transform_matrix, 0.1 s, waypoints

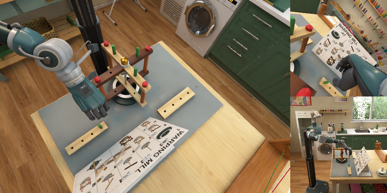R 616 -92 227, 3 -5 -100, 91 41 1, 29, tips 14 25 124, 21 69 126, 4 69 125, -12 69 122, -28 71 109. Base. Camera 833 -50 726, -35 24 -91, 40 91 9
matrix: -0.404 0.914 0.033 0.616 0.913 0.405 -0.050 -0.092 -0.059 0.010 -0.998 0.227; gripper: 0.029; thumb: 0.014 0.025 0.124; index: 0.021 0.069 0.126; middle: 0.004 0.069 0.125; ring: -0.012 0.069 0.122; little: -0.028 0.071 0.109
base: 0.000 0.000 0.000

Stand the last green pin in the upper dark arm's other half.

matrix: -0.487 0.873 0.032 0.624 0.872 0.488 -0.035 -0.106 -0.046 0.011 -0.999 0.203; gripper: 0.030; thumb: 0.014 0.026 0.124
